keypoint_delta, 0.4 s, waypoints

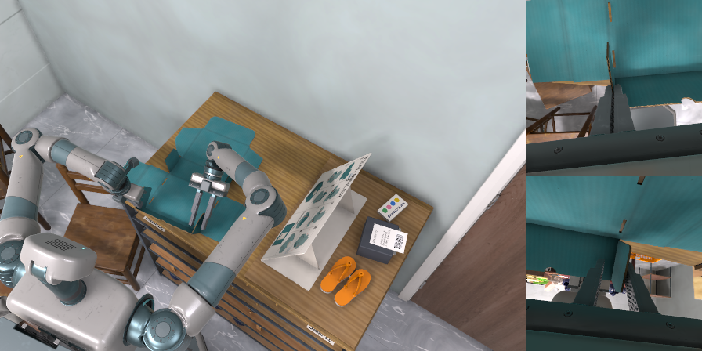R -223 1482 732, -29 59 -75, 93 -1 -37, 34. L -439 1476 807, 8 98 16, 92 -2 -38, 2. Base. Camera 1544, 0 85 53, 100 0 0

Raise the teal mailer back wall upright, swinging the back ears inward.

R513476526505519516505520516 L513501528478505465486504461 B500500500
